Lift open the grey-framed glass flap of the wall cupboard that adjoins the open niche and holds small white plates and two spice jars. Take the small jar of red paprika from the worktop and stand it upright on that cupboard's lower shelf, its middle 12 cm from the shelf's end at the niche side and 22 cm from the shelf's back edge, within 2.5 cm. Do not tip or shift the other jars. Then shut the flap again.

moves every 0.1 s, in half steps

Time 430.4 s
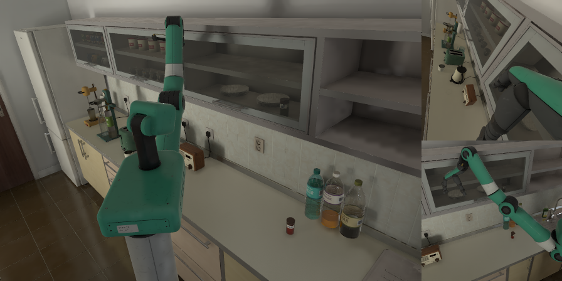C526 R452585630500600500498500600119t521486652i530630654m506630655

hold
R499498506503502498500t500506501i500494501m500494500
R496496512510504496500t500511501i500489501m500488500
R491498520518506491500t500511501i500487501m500488500
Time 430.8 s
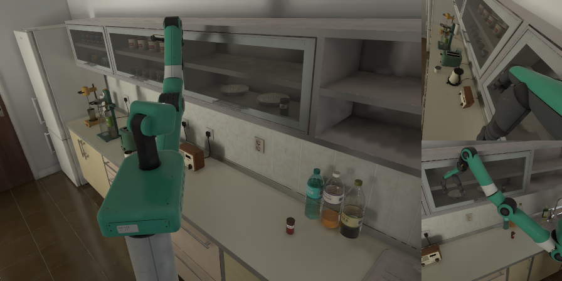C526 R451584632502600505500495600106t521495653i530620655m506622655

R490502522527508486500t500512500i500489500m500488500
R490508518530510484500t500512500i500489500m500488500
R494514509533512484500t500512500i500490500m500488500
R499520498534514483500t500513500i500490500m500488500
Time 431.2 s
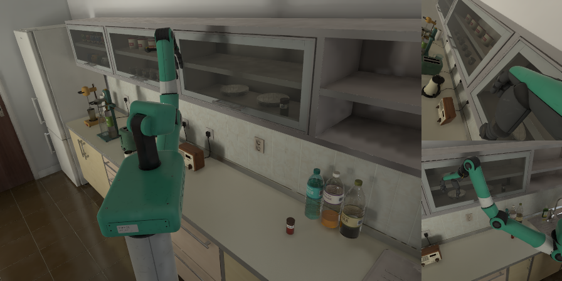C526 R450586636515595529506470595078t521509653i530607655m506607655

R503528489534514483500t500511500i500489500m500488500
R508534483534516486500t500510500i500489500m500488500
R514540477534516486500t500509500i500489500m500488500
R517544475534516486500t500509500i500487500m500488500
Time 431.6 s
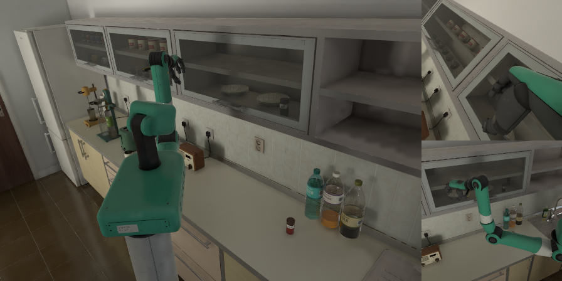C526 R453593633529581551512444582051t521521653i530593655m506592655

R520548471534516486500t500509500i500487500m500488500
R522550470534516486500t500509500i500488500m500489500
R523550469533516484500t500510500m500495500
R525550468534516483500t500500499i500497500
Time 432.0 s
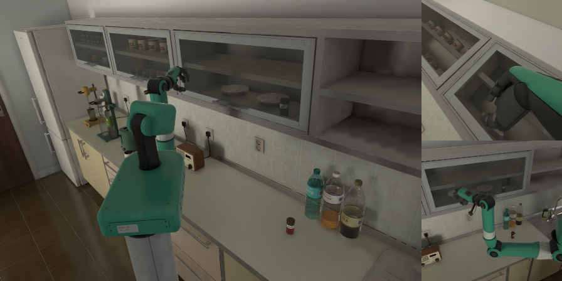C526 R458603627543561567513423563027t521532653i530580655m506581655

R525550468534514483500t500506498i500494498m500496499
R525550468533514482500t500502500i500499500m500498500
R525548468533516482500m500499500
R527548467534516483500t500502501
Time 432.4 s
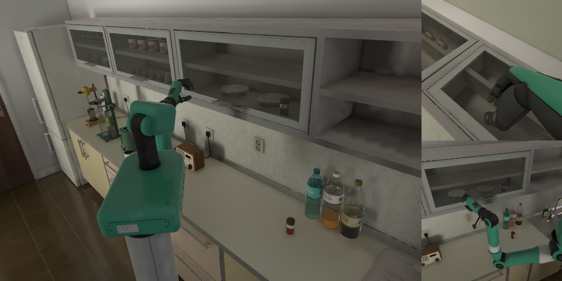C526 R464612620556536574508408539024t522534653i530578655m506579654

R530548465534516483500t500504499i500498499m500499499
R532548461536516482500t500502500i500501500m500501500
R534550460537516484500i500501500m500501500
R539552457537516484500
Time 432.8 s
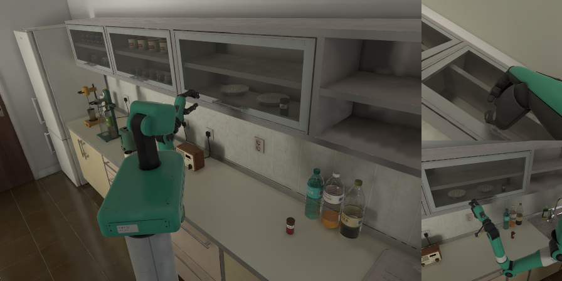C526 R472622610567509573500401512022t522537653i530579655m506580654

R540554451536514482500
R542550450532510480500
R541544453528508480500
R541538456525506480500
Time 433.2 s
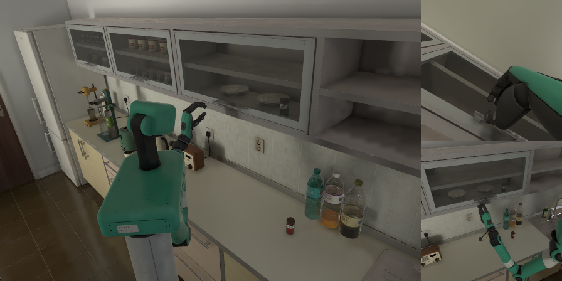C526 R481630599571482568486402489022t522537653i530579655m506580654

R541530460522506482500m500499500
R543520471518506484500
R536506490511504488500
R525498503506502494500
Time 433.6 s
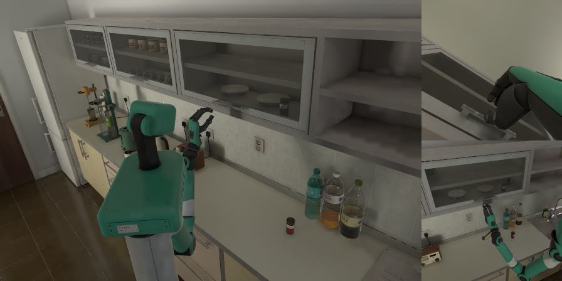C526 R488633593570468563476405479022t522537653i530579655m506579654

R512496504503502498500
hold
hold
R514494510
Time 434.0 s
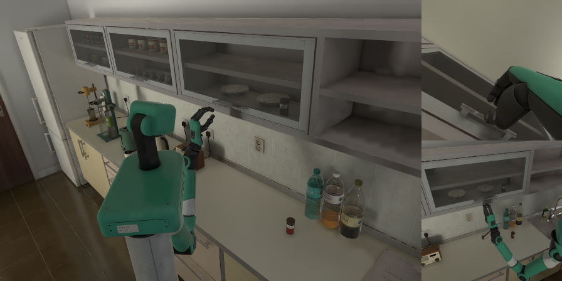C526 R490632594571466562474406477022t522537653i530579655m506579654

R526486524
R540480534
R545478538
R543480535
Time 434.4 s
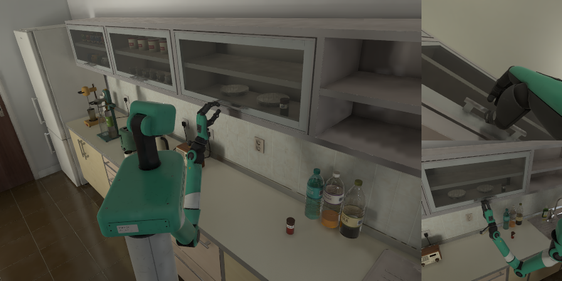C526 R498628600571466562474406477022t522537653i530579655m506579654

R532484529
R523488521
R516492514
R509494506
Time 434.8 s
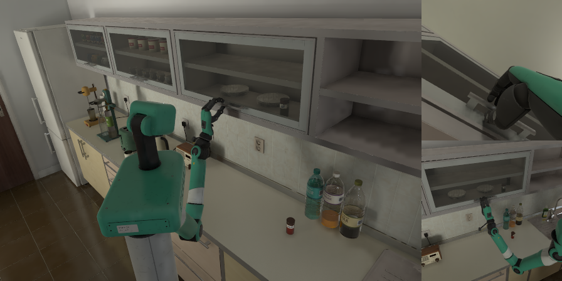C526 R504625605571466562474406477022t522537653i530579655m506579654

hold
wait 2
Rt500505500i500494500m500495500
hold
Ri500494500m500495500
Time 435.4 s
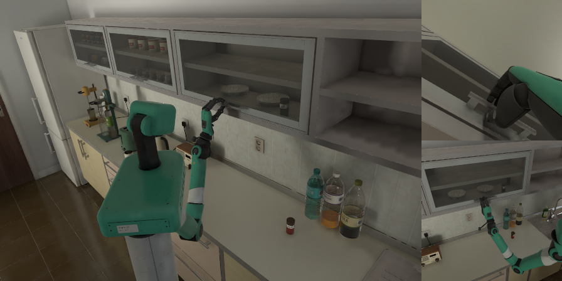C526 R504625605571466562474406477015t522540653i530575655m506575654

Rt500504500i500494500m500495500
Rt500504500i500494500m500495500
Rt500499500i500498499m500495500
Rt500508497i500494497m500498498
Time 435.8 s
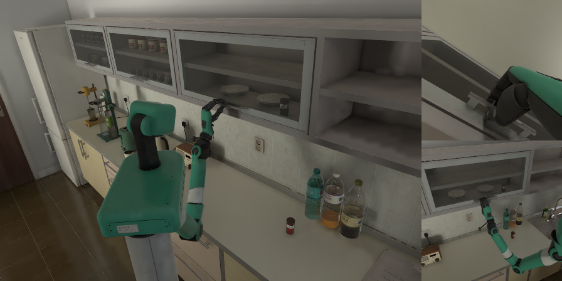C526 R504625605571466562474406477009t522541654i530571655m506571655

Rt501518494i500488495m500496497
Rt502525491i499483494m500494496
Ri499484494
R497500499i499484494m501493497
R495500496
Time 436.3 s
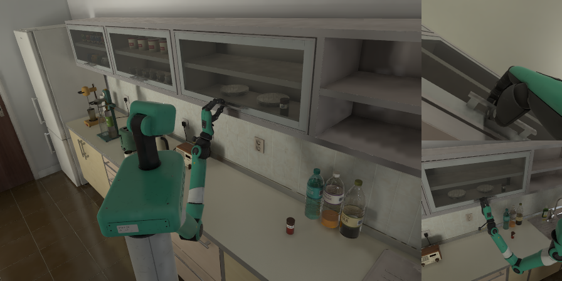C526 R504625606571466562474406477007t521544653i530570655m505571654

R491500494498500501500
R490498492497500502500
R485496488498500504500
R478494480496500505500
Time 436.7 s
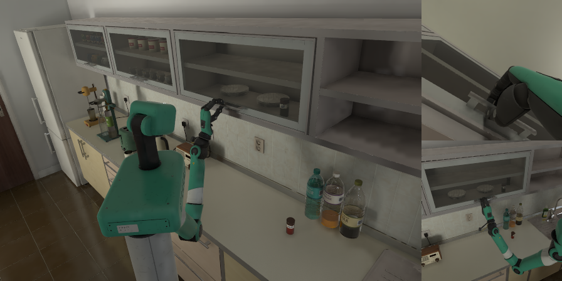C526 R503625604571468562476405479007t521544653i530570655m506571654

R469492472493500507500
R461488463492500510500
R452480457490500514500
R443474450488500515500
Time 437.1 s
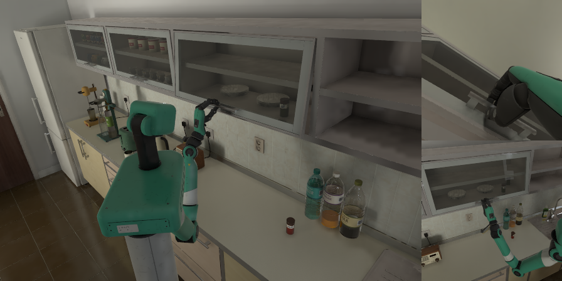C526 R495623598573478564484402485007t522543653i530570655m506571654

R435464441484500517500
R427454435484500519500
R423446433482500521500
R426438433482500521500
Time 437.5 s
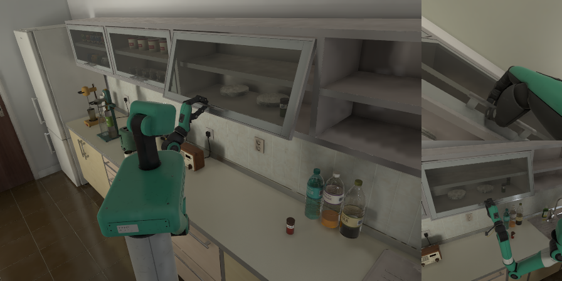C526 R480615585575497566498400498006t521543653i530569655m506571654

R432432439482500521500
R434428442480500522500
R438424446480498522500
R446420451482498521500
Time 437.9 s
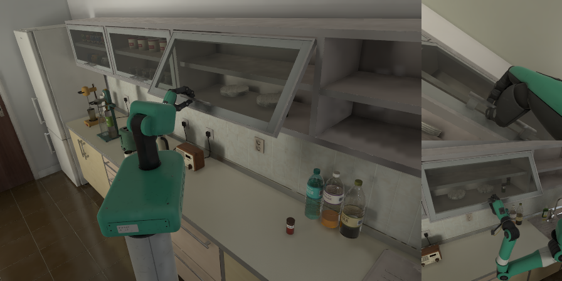C526 R466601572574519565514402512006t521544653i530570655m506571654

R449416456482500521500
R453410459481500519500
R457402461481500519500
R462396465482500521500
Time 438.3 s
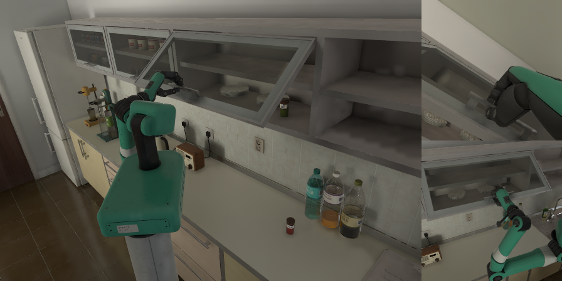C526 R455583563569540561529408527006t521544652i530570655m506571654

R468396471484500519500
R475398478486500518500
R481406484486500516500
R487420487488500515500
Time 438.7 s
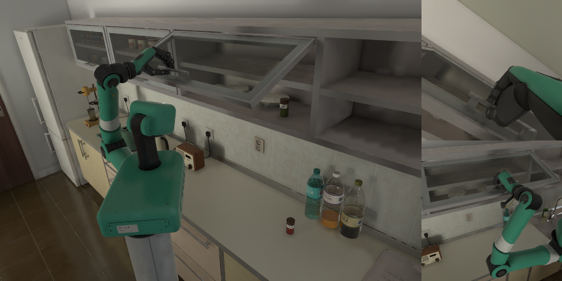C526 R449562557562557554543418538006t521544652i530570655m506572654

R493438493490498511500t504522492i499483493m500492496
R495454496495498508500
R499472498498500504500
R500488500
